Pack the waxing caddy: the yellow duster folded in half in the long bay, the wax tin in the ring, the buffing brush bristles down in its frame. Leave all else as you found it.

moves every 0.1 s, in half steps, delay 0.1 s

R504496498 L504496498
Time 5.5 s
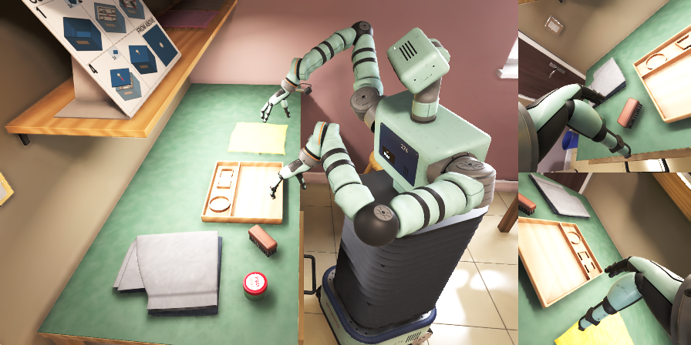C539 R511664537500600500404500471081t513490603i518589604m503590605e594601581 L516669436500600500596500529081t513510603i518411604m503410605e558637371

B499496498
B497487491
L502498504 B495474483
B492462476
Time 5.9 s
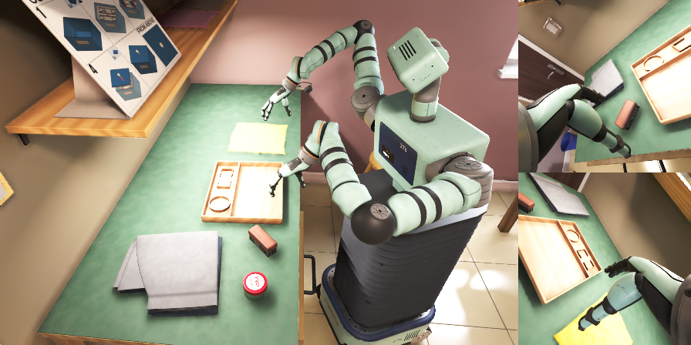C539 R513663543500600501403500474081t513490603i518589604m503590605e597601588 L515669442500600501596500526081t513510603i518411604m503410605e554637378

B489452470
B488445465
B487441462
B486441461
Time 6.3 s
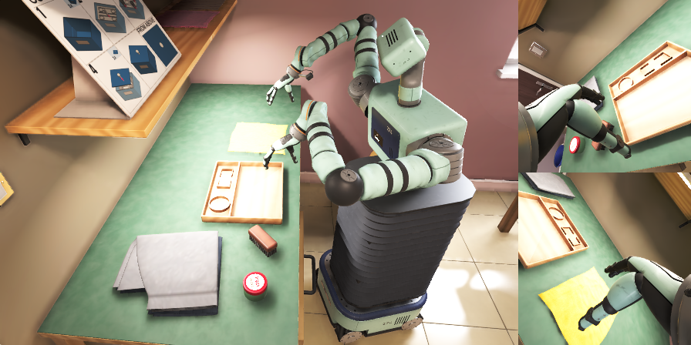C539 R520664581500600500401500484081t513490603i518589604m503590605e609601614 L511669481500600500599500516081t513510603i518411604m503410605e544637410

R503496496 B486443463
B488448466
B490455471
B493466477
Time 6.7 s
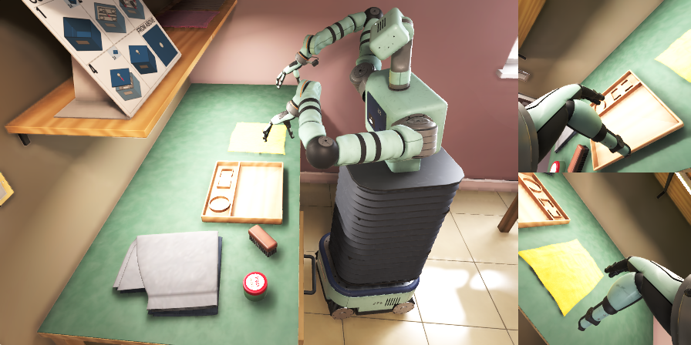C539 R532664616500600499400500495081t513490603i518589604m503590605e623601639 L513669517500600500600500506081t513510603i518411604m503410605e538637443

B495478485
B498490494
hold
hold
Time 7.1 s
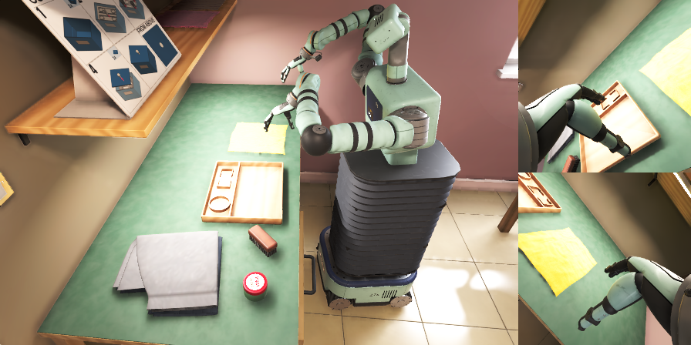C539 R535664624500600500400500497081t513490603i518589604m503590605e626601646 L513669525500600500600500503081t513510603i518411604m503410605e537637451

hold
hold
hold
hold
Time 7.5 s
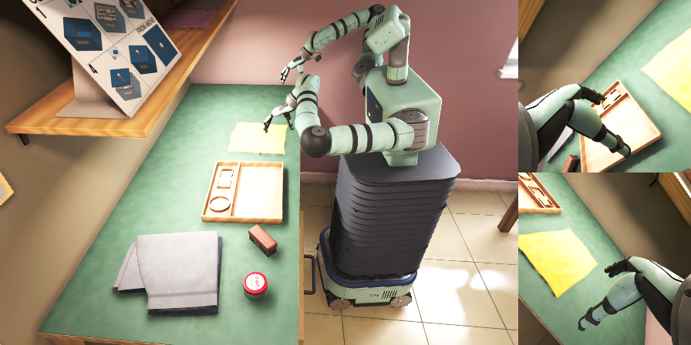C539 R535664624500600500400500497081t513490603i518589604m503590605e627601645 L513669525500600500600500503081t513510603i518411604m503410605e537637452

hold
hold
R497508495500502500500t500505501i500495501m500495500 L502508508500502500500t500495501i500505501m500505500
R492524493t500510501i500490501m500489500 L502520523t500490501i500510501m500511500
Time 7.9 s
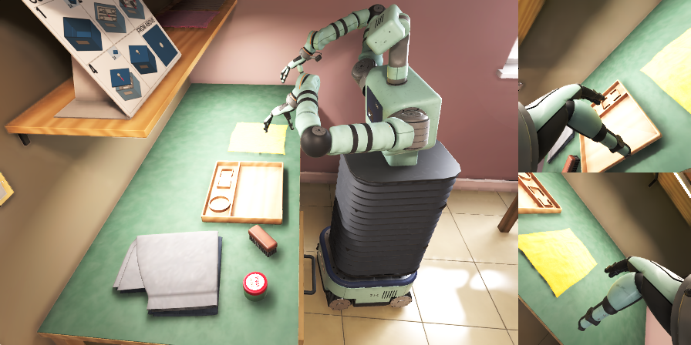C539 R535665623500600500400500498081t513491604i518587605m503588605e626601646 L513670526500600500600500502081t513509604i518412605m503412605e537638452

R486542489500504500500t500511501i500488501m500488500 L504536540500504500500t500489501i500512501m500512500
R480558485500506500500t500512500i500489500m500488500 L503548552500506500500t500488500i500511500m500512500
R475568481501508502500t500511500i500489500m500488500 L502556559501508502500t500489500i500511500m500512500
R474570477501508502500t500511500i500489500m500488500 L503562563503510501500t500489500i500511500m500512500e503564556
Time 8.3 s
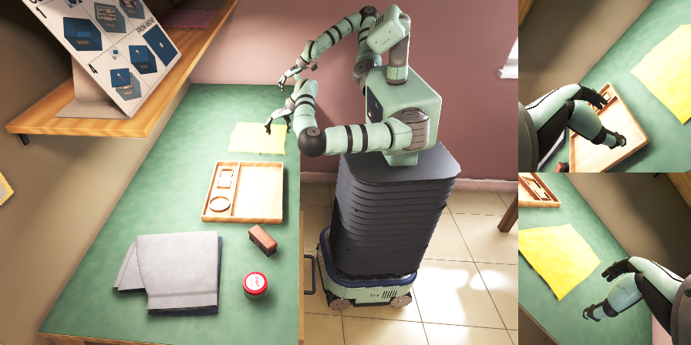C539 R530678621500600500400500502055t513505605i518572606m503573605e615605650 L513681537500600499600500498055t513495605i518428606m504427605e535645462

R474572477501508502500t500502500i500497500m500496500 L504564564503510501500t500498500i500503500m500504500e507566556
R473574480501508502500t500509499i500496499m500498499 L504564564501508502500t500491499i500504499m500502499
R476572483500508500500t500501500i500497500m500498500 L505564557501506502500t500499500i500503500m500502500
R481570483500508500500t500504500i500495500m500495500 L505566551503506501500t500496500i500505500m500505500
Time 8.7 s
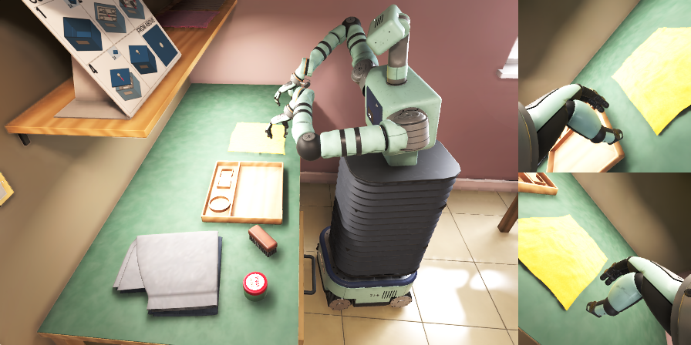C539 R524695616501600499400501508040t513513604i518566605m503567605e600619657 L514696551500600499600500492040t513487604i518434605m504433605e537657474

R484568485t500505500m500498500 L503566539503506501500t500495500m500502500
R490564489503504501500t501518497i500489498m500495499 L504562527t501482497i500511498m500505499
R495550494t500501500i500499500m500499500 L503550516501504502500t500499500i500501500m500501500
R497534495i500502500 L503534510t500503500i500498500
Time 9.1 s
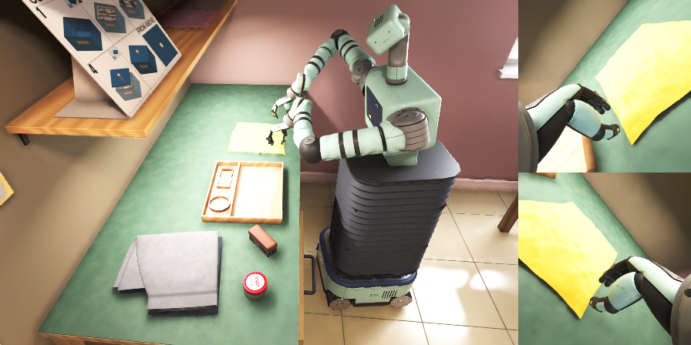C539 R521709614500600500401500511024t513523603i518558605m504562605e592631658 L514709558500600500599500489024t513477603i518442605m504438605e540665480

R500516496 L504516503
Rt500497500 L502502499
Rt500499500
hold
R502496499
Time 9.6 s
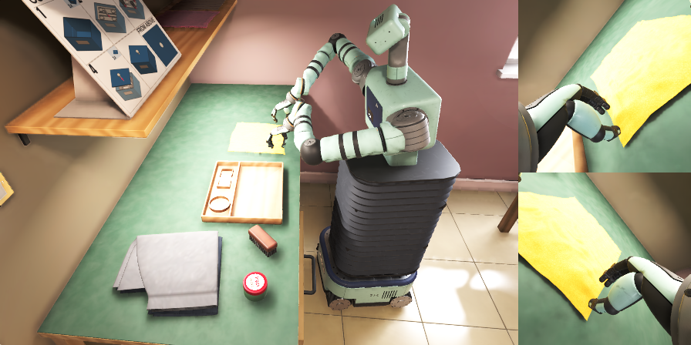C539 R520712614500600500401500511034t513516604i518562605m504563605e591634658 L514712559500600500599500488034t513484604i518438605m504437605e541667481

hold
L503494496
L505492496
hold
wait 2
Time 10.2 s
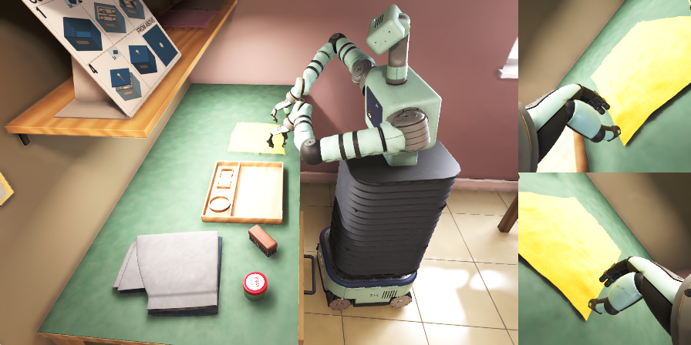C539 R520712614500600500401500511034t513516604i518562605m504563605e591633658 L514711559500600500599500488034t513484604i518438605m504437605e541667480

R504508498 L502510499
R505520497500502500500 L503522501
R507528497 L505528502
R507528497 L504530500500502500500
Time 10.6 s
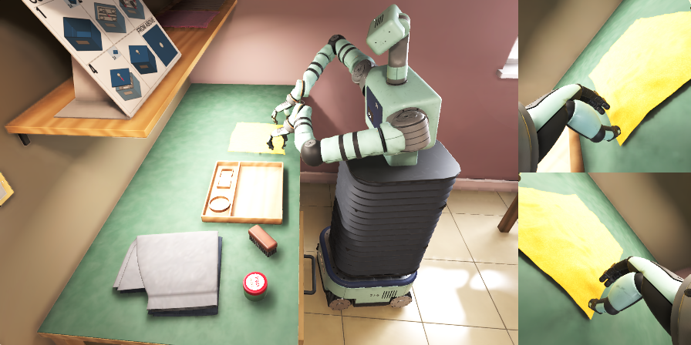C539 R521716614500600500401500512034t513516604i518562605m504563605e590637658 L514716559500600500599500488034t513484604i518438605m504437605e542669481

R505522496 L504524500
R504514498 L502516499
R504506498
L503506496
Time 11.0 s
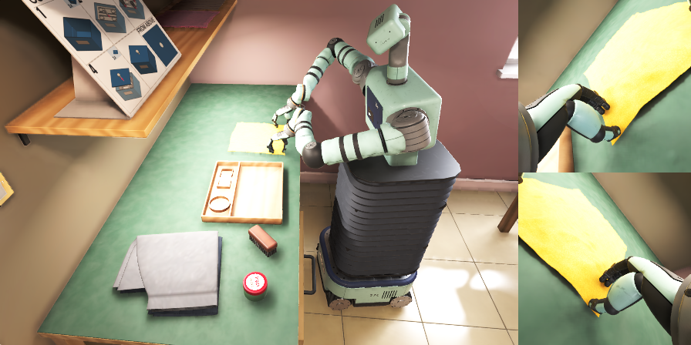C539 R522719614500600501401500512034t512516604i518563605m503564605e589639658 L514719559499600500599501488034t513483604i518437605m504437605e543671481

L501506497t500501501
Rm500499501 Lm500501501
Rt500502500i500498500m500498500 Lt500499501i500502501m500502501
R502504499t500504500i500496500m500495500 L501504497t500496500i500504500m500505500
R502500499 L501498497t500495500i500505500
R502486499i500496500 L501484497i500506500m500505500
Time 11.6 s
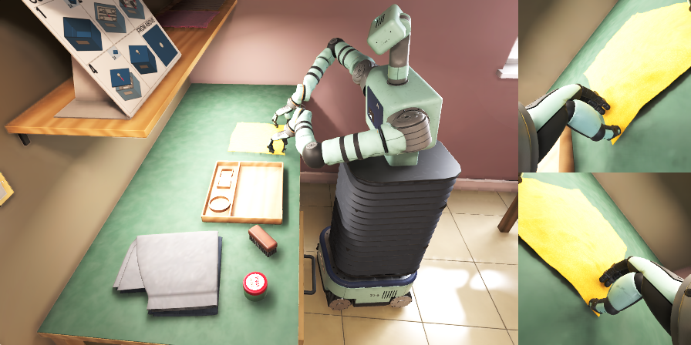C539 R522719614500600501401500512031t512517604i518561605m503561605e589639658 L514719559500600500599500487029t513482605i518440605m504440605e543671481

R497468499t500505500i500496500m500496500 L497466499t500495500i500505500m500505500
R490448498t500504500i500496500m500496500 L491448500t500496500i500505500m500505500
R484438499t500504500i500496500m500496500 L484438499t500496500i500506500m500505500
R482446500t500504500i500496500m500496500 L482446500t500496500i500506500m500505500
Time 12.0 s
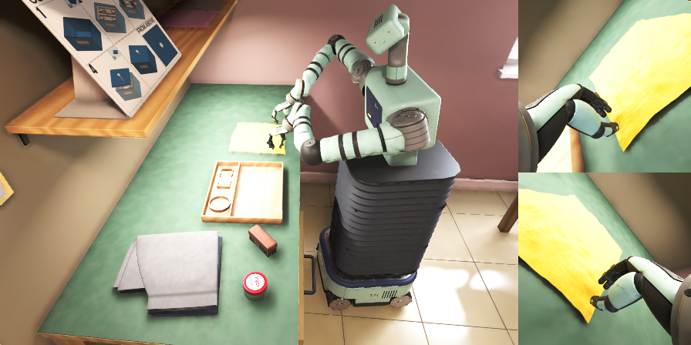C539 R519710614500600500401500512021t513522604i518556605m503556605e590634658 L512710560500600500599500488017t513476605i518447606m504446605e541666481

R483460502t500504500i500496500m500496500 L485460501t500495500i500506500m500505500
R489478501t500504500i500496500m500496500 L491478500t500495500i500506500m500505500e495482504
Rt500504500i500495500m500496500 Lt499495500i500506500m500505500
Rt500504500i500495500m500496500 Lt499495500i500506500m500505500
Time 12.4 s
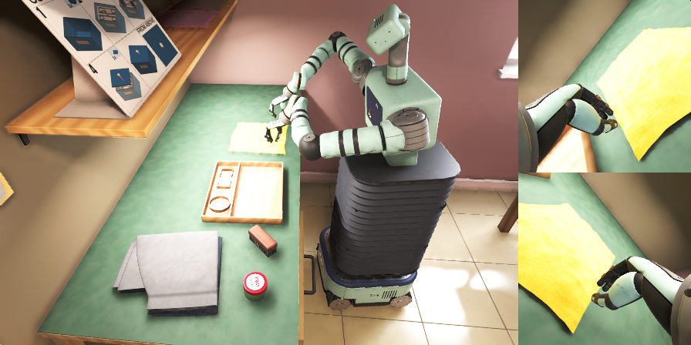C539 R516705614500600500401500512011t513527604i518551605m503551605e590632658 L509705560500600500599500488005t513471605i518454606m504452606e540662482

R504496498t500504500i500495500m500495500 Lt500495500m500505500
Rt500504500i500495500m500495500 Lt500494500m500505500
Rt500504500i500495500m500495500 Lt501494498i500505498m500502499
R504496498t500504500i500495500m500495500 Lt502482493i499513495m500506497
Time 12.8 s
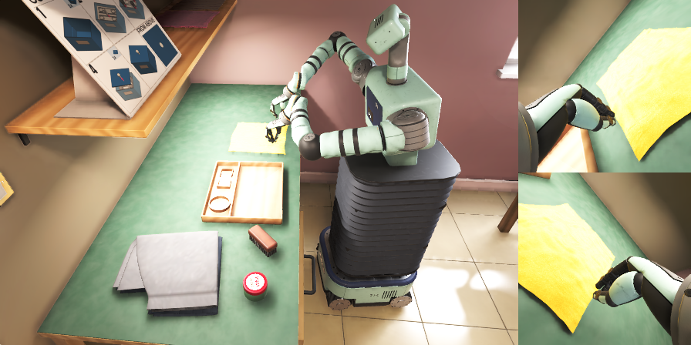C539 R516705614500600500401500512001t513532604i518545606m503545605e590631658 L509705560500600500599500488000t513466605i518457606m504457605e540662482

R503494496t500504500 Lt502479490i498515493m500507496
R503494496t500502500m500499500 Lt501490496i497507497m500503499
Rt501513495i499490496m500496498 Lt501501500i497498500m500500501
Rt503524489i498483492m501492496 Lt501503501i500498501
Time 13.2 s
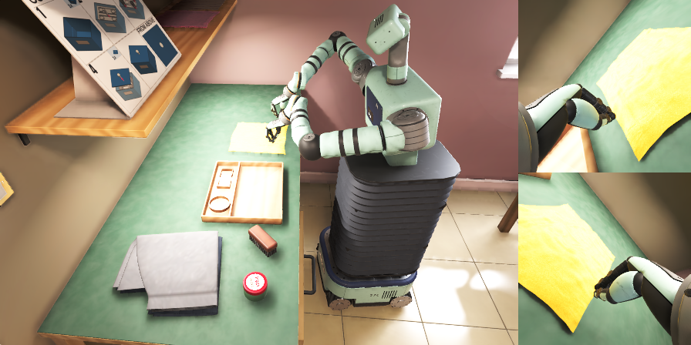C539 R517705614500600500401500512000t513535604i518542606m503542605e590631658 L509705560500600500599500488000t511461603i518461604m503458605e540662482

Rt504526486i498482490m501491495 Lt502501500
R504502498t504521490i498486493m500495497 L504502498t501502500i501499500m500499499
R508510498t501503497i500501499m498507501 L508510498t501511501i501491502m499491501
R510514497t500483501i501516501m499518502 L510514497t501520502i502482502m499484501
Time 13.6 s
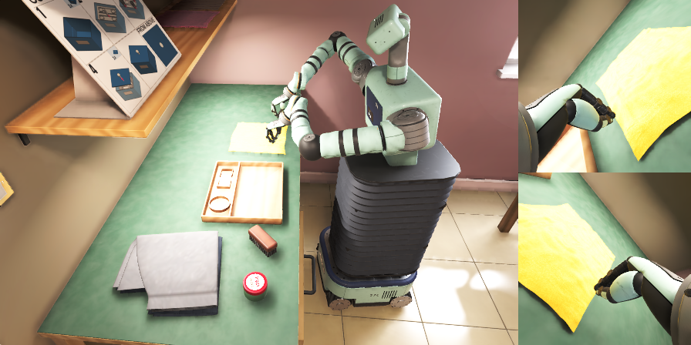C539 R517706614500600500401500512000t512539603i519542605m504542604e590632658 L510706560500600500599500488000t510464603i519459605m503455605e540663482

R510516497t500477501i502522501m499521502 L510516497t501521501i501479502m500483500
R510518497t500479501i500517500m500513500 L510516497i500484500m501488499
R510518497i499510500m500508500 L510516497i499491498
R510516497t500495500 L512518497t501502500
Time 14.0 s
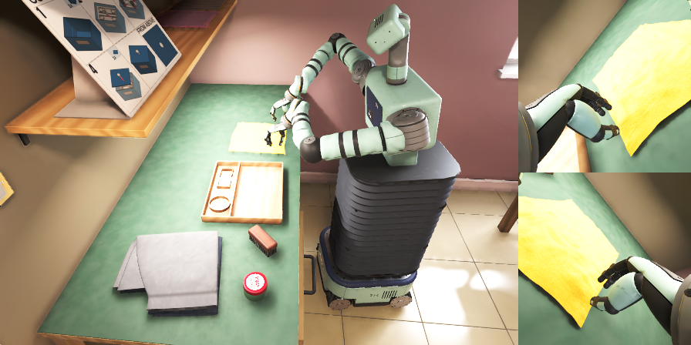C539 R519711614500600500401500512032t512517604i519562606m503561606e590634658 L511710560500600500599500488033t511484604i519438607m503438605e541666481

R510516497i499501500m500502500 L512518497i499499499
R510516497t500500501 L510516497i499500500
R510516497i499499499e493506499 L510516497
R508516498t501501501 L510518497
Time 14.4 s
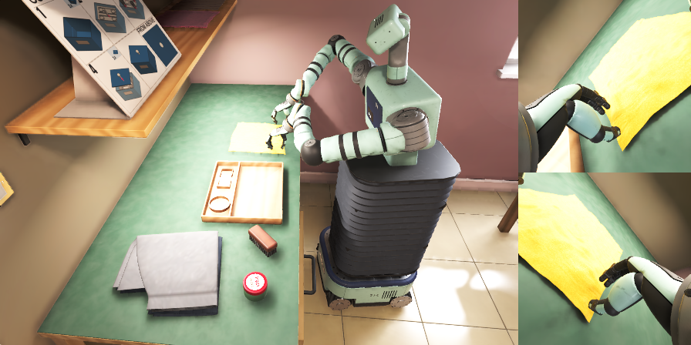C539 R521715614500600500401500512035t512515604i518563606m503563606e590636658 L513715559500600500599500488034t512484604i518437606m503437605e542668481

R507518497 L510518497
R509518496 L508516498
R506516499 L505516497
R504512498 L504512498
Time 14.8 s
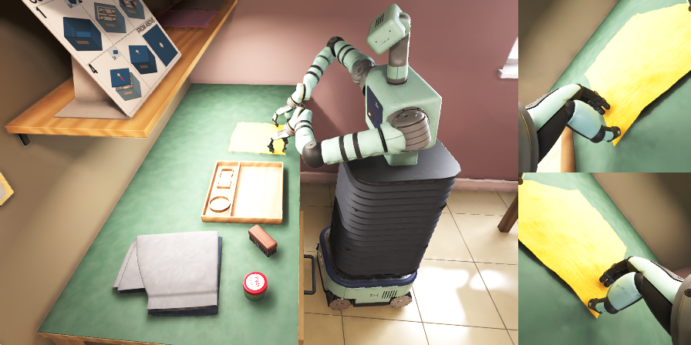C539 R522719614500600500401500512034t513516605i517562605m503562605e589638658 L515719559500600500599500488034t512484604i518437606m503438605e543670481

hold
hold
Rt500499500m500499500 L501506497
Li499501499
Rt500505500i500496500m500495500 Lt500496500i500506499m500505500
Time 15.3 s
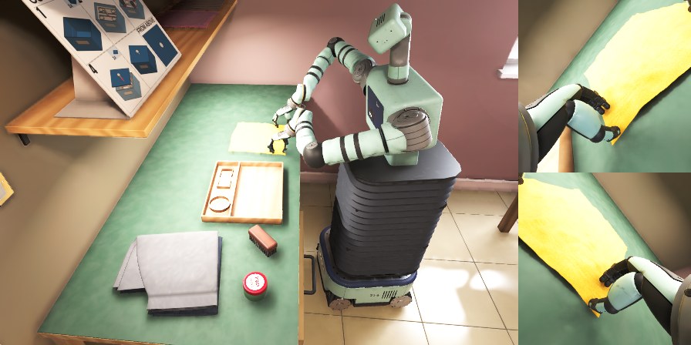C539 R522719614500600501401500512034t513516605i517562605m503563605e589638658 L515719559499600500599501487034t512484604i518436605m503437605e543671481

hold
Ri500496500 Li500504500
Rt500506499i500496500m500495500 Lt500496500i500503500m500505500
Rt500506499i500496500m500495500 Li500503500m500505500
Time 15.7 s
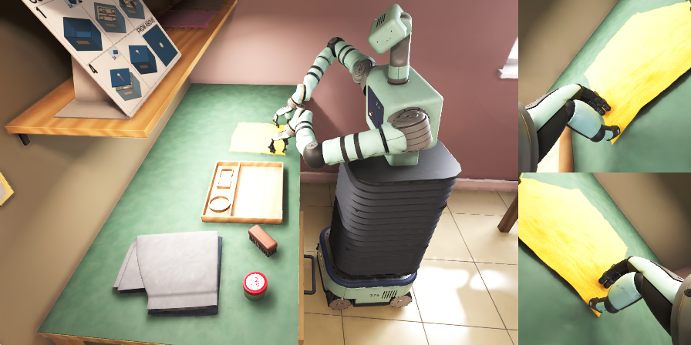C539 R522719613500600501401500512028t512517605i517558605m503559605e589638658 L515719559500600500599500487029t512482604i518442605m503440605e543671481

Rt500501499i500496500m500495500 Lt500496500i500504500m500505500
Ri500496500m500495500 Lt500495500i500504500m500505500
Ri500496500m500497500 Lt500499500i500504500m500505500
Rt501500500i500496500m500501500 Li500504500m500505500
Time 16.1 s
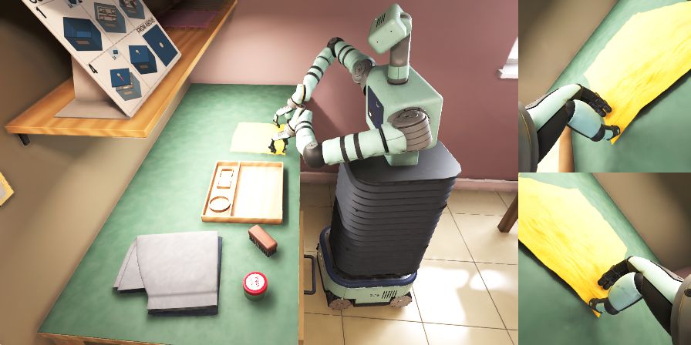C539 R522719614500600501401500512025t512517604i517554605m503556605e589638658 L515719559500600500599500487025t512483605i518446605m503444605e543671481

Ri500495500 Li500504500m500505500
Rt501505500i500497499m500498500 Li500504500m500505500
Rt502518496i500489496m501494498 Li500505500m500505500
Rt503529490i499482492m501489496 Li500505500m500505500
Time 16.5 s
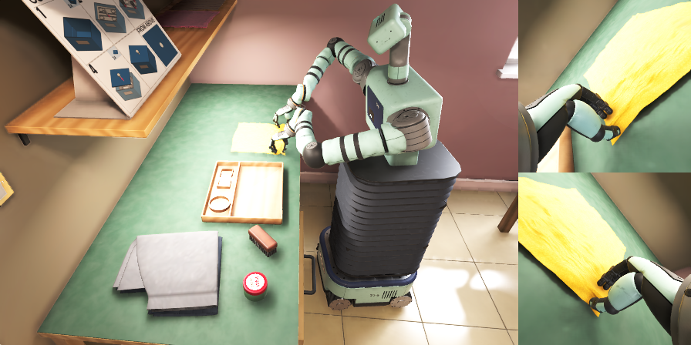C539 R522719613500600500401500512020t513520604i517550604m503554605e589638658 L515719559500600500599500488021t512483605i518450605m503449605e543671481

Rt503531488i499482492m500490496 Li500505500m500505500
Rt502520491i500488495m500492497 Li500501500m500506500
Rm500493498 Lm500506500
Rt503520491i502487494m500493498 Lt500497500i500501499m500502499
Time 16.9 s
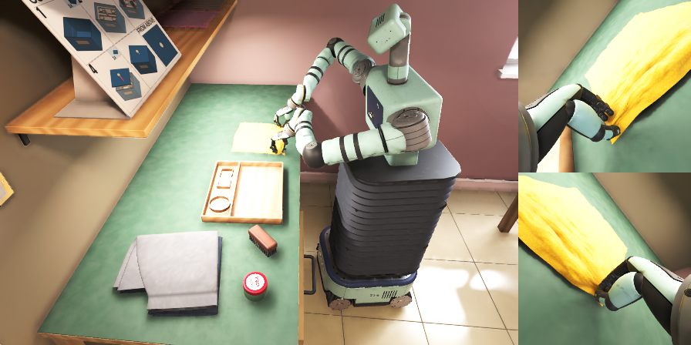C539 R522720613500600500401500512001t513532602i514543602m503548602e589639658 L515719559499600500599501488017t512483605i518453606m503453606e543671481

Rt503521490i502486494m500492498 Lt501485497i499509497m501504498
Rt503522490i501484493m501492498 Lt503474492i499516493m501507496
Rt502522490m501492498 Lt504467487i498520490m501510495
R502492499t502523489i498483492m501492497 L498494496m500509496
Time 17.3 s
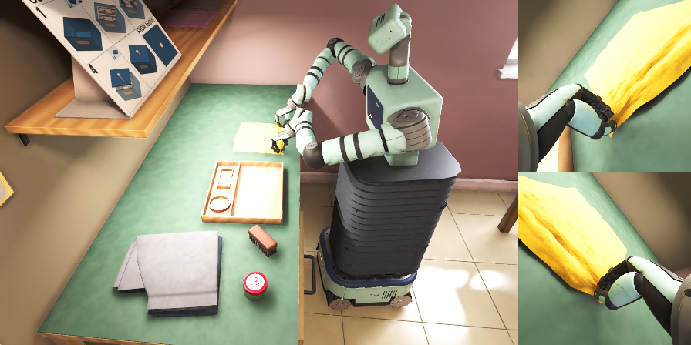C539 R522720613500600501401500512000t514532602i517543603m504545603e589639658 L515720559500600500599500487000t513472603i519461603m504460602e543671481

R502476499t502524488i499483492m500491497 L499476498t503475489i496514493
R496456500t503525487i498482491 L495456498t503475488i497517492m500505498
R487438502t503526487i498481491m500492497 L487440500t504474488i497518491m501505498
R482438500 L482438500t504472487i497519490m501506498
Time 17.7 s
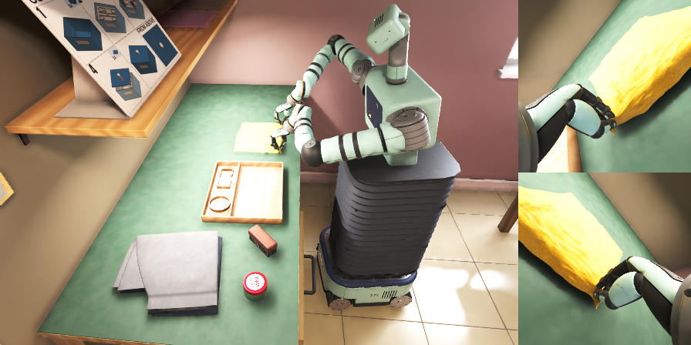C539 R520712614500600500401500512000t514532603i518542604m503541603e590633658 L513712560500600500599500488000t513472603i518462604m503464602e542667481

R480450501t503527487i498480490 L480450501t504471486i497519489m501506498e489468505
R485468501t503528486m501493496 L485468501t504470486m501506497
Ri498479489 Li497519489m500507497
Rt503528486m502493497
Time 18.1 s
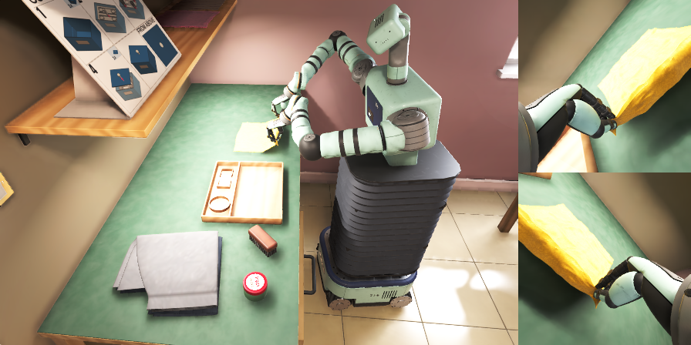C539 R517705614500600500401500512000t513532603i518542605m502540603e590630658 L510705560500600500599500488000t513473604i518462604m504465603e540662482

R504496498t504529485 Lt504468485i497519488
Rm501492496 Lm501507496
hold
Ri497478488
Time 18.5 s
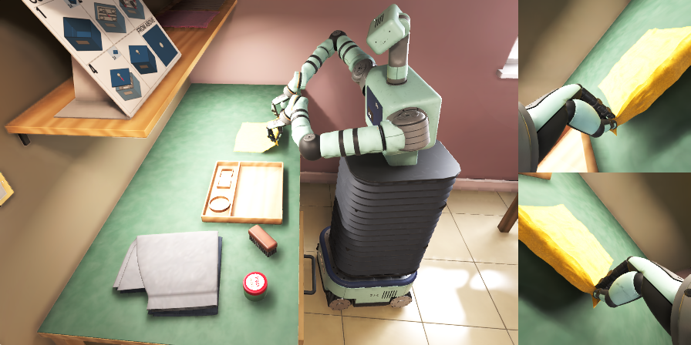C539 R517705614500600500401500512000t514532604i518542605m506541604e591630658 L510705560500600500599500488000t513472604i518462604m504465603e540662482

hold
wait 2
R496480500 L496480497
R488460499 L488460499
R480436501 L480438501
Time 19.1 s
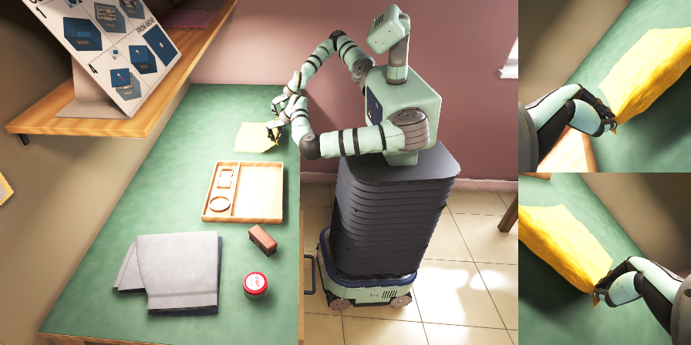C539 R516702614500600500401500512000t514532604i518541605m506540604e591629658 L509702560500600500599500488000t513472604i518462604m504465603e539660482

R476418500 L476418500
R477408498 L477408498
R480404494 L481404493
R486404485 L488402484
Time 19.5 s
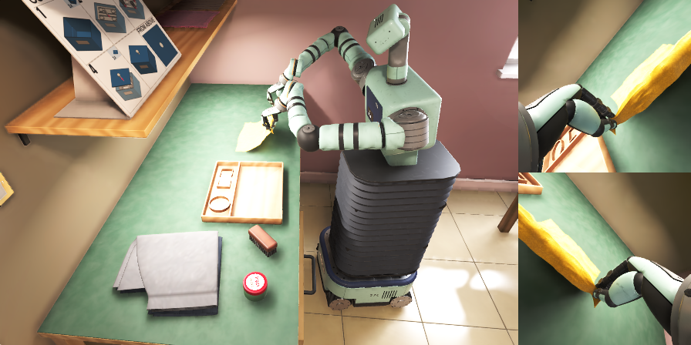C539 R511684614500600500401500512000t514532604i518541605m506540604e591624657 L503685560500600500599500488000t513472604i518462604m504465603e537650483

R491402471 L492402470
R495404458 L497404457
R498408445 L501408446500498500500
R501422433 L504422434
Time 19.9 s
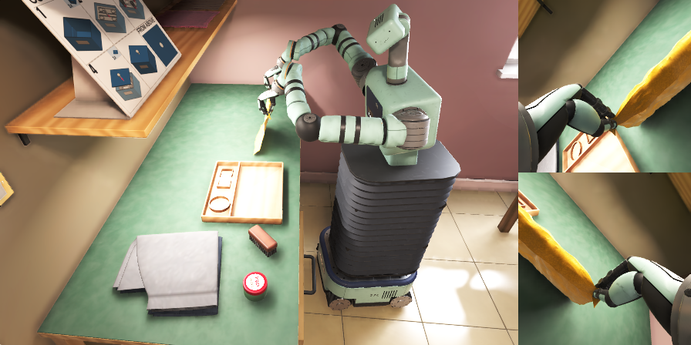C539 R508664608500600500401500512000t514532604i518541605m506540604e585623655 L502664553500600500599500488000t513472604i518462604m504465603e536638477

R505442422500498500500 L507442421
R507468412 L509468412
R508486405 L512488405500498500500
R509494403501498502500 L512496401
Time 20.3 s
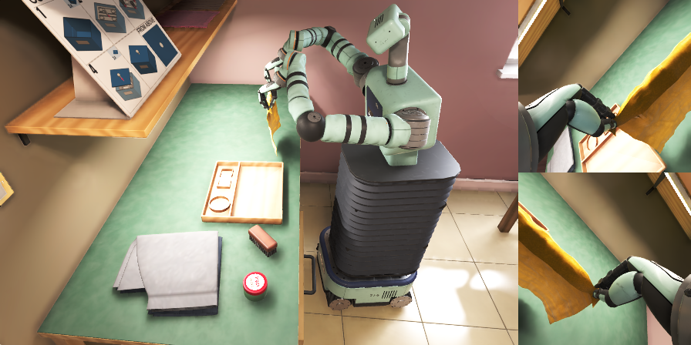C539 R509654590500600500401500511000t514532604i518541605m506540604e570624648 L503654536499600501599501488000t513472604i518462604m504465603e536633459

R511498404 L512498401499498498500e514512413
R512498405 L513500403e520514417
R511498404 L513500403499498498500e526514416
R511496404498498501500 L513498403e534514417
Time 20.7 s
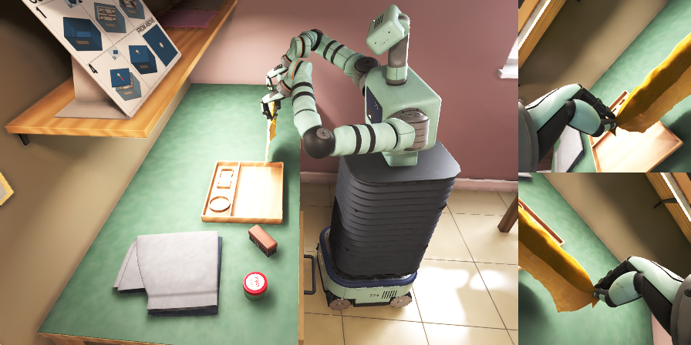C539 R511654569500600501401500511000t514532604i518541605m506540604e554622635 L505654515499600501599501490000t513472604i518462604m504465603e541635439

R511498404 L515500402499498498500e539516419
R511496404500498500500 L513498403e544516421
R510498404 L512500405e549518426
R511498406499498498500 L512498405497498499500e551518431
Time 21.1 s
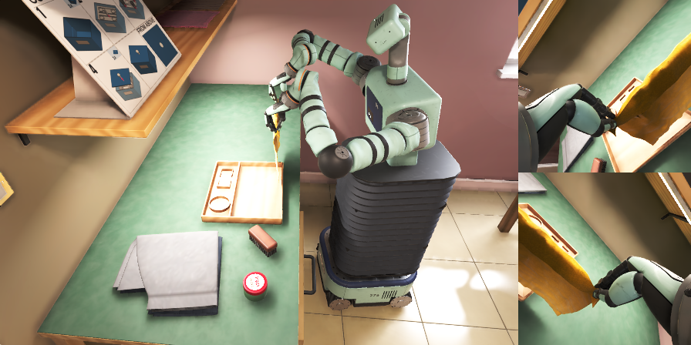C539 R513654548500600501400500509000t514532604i518541605m506540604e543617617 L508654493500600501600500491000t513472604i518462604m504465603e551638421

R511498408 L513498407
R511498417498498501500 L513498416500498500500
R509496427 L511498426
R505504440498498501500 L505504440
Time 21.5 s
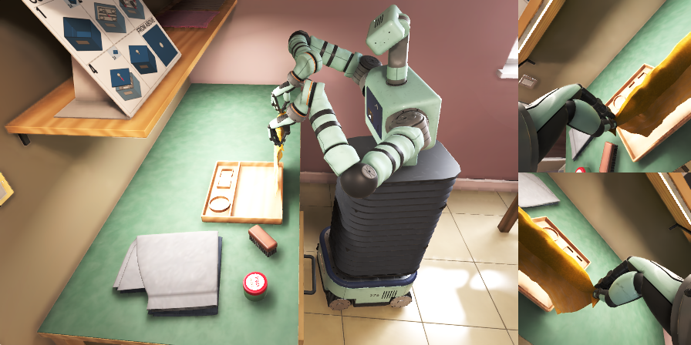C539 R515654528500600501400500509000t514532604i518541605m506540604e538613599 L511654473500600501600500492000t513472604i518462604m504465603e564641408

R498514454 L497514453
R483534468 L484534468497498499500e515540490
R468552480 L470552479
R454560491 L454558491
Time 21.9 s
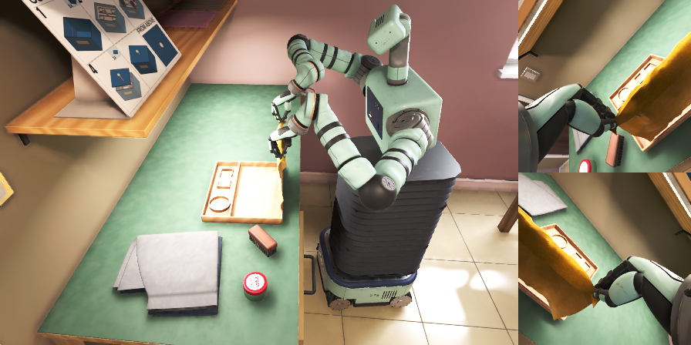C539 R513660518500600501400500508000t514532604i518541605m506540604e535619590 L509660463500600500600500492000t513472604i518462604m504465603e569648405

R442558504 L443556501
R435554509 L437552508
R434552510e491572500 L434550510
R432550510 L431548509
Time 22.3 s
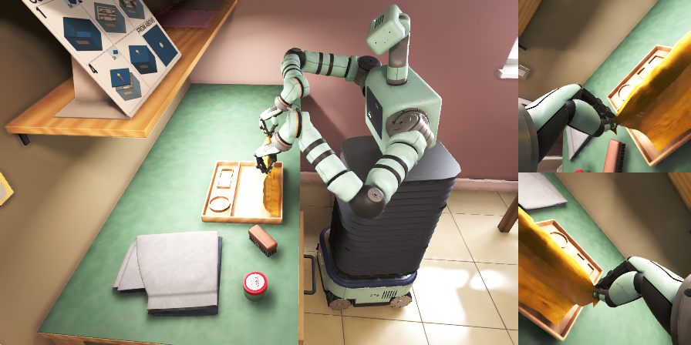C539 R499673517501600501400501508000t514532604i518541605m506540604e532632590 L495673463501600500600499493000t513472604i518462604m504465603e563659411

R432548510 L432548510
R432550510 L434548510
R432550510 L434548510
R430548511 L432546510
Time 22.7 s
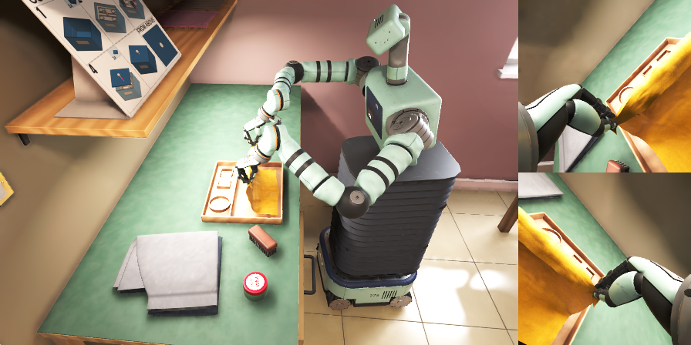C539 R484684518501600501400501508000t514532604i518541605m506540604e532643587 L480685464501600500600499493000t513472604i518462604m504465603e557666420

R435546511 L435542509
R449536509 L451534508
R469522508 L470522508
R503508505 L502506504
